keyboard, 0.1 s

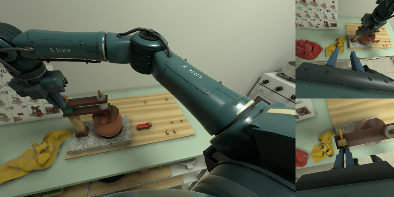R -303 265 299, -2 98 18, 98 -1 20, 7. L -434 129 78, 4 71 70, 100 0 -5, 36. Base. Head -32 39. Camera 518, 0 63 78, 100 0 0

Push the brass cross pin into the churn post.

R> z15
